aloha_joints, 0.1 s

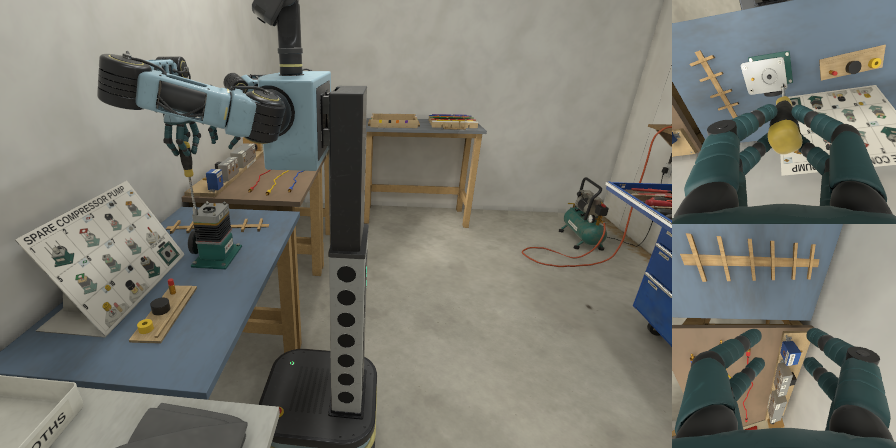R joints 86 91 -82 138 73 -82 38, 404 -327 325, 36 -9 -93, 92 19 34, 46, tips 18 -31 131, 19 31 131, -19 31 131, -19 -31 131. L joints 108 25 -92 110 -72 90 166, 375 27 380, 0 0 -100, 15 99 0, 14, tips 18 16 131, 19 -15 131, -19 -17 131, -19 16 131. Torso joints 826. Base. Camera -204 1111 667, 11 -90 -42, -99 -12 0
[1.894, 0.441, -1.612, 1.925, -1.265, 1.564, 2.897, 0.13, 0.018, 0.016, 0.131, 0.019, -0.015, 0.131, -0.019, -0.017, 0.131, -0.019, 0.016, 0.131, 1.499, 1.580, -1.435, 2.410, 1.278, -1.436, 0.671, 0.41, 0.018, -0.031, 0.131, 0.019, 0.031, 0.131, -0.019, 0.031, 0.131, -0.019, -0.031, 0.131, 0.826, 0.000, 0.000, 0.000]

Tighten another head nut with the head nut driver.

[1.893, 0.442, -1.611, 1.927, -1.264, 1.566, 2.889, 0.05, 0.018, 0.012, 0.131, 0.019, -0.010, 0.131, -0.019, -0.013, 0.131, -0.019, 0.012, 0.131, 1.499, 1.579, -1.435, 2.410, 1.278, -1.436, 0.671, 0.41, 0.018, -0.031, 0.131, 0.019, 0.031, 0.131, -0.019, 0.031, 0.131, -0.019, -0.031, 0.131, 0.826, 0.000, 0.000, 0.000]
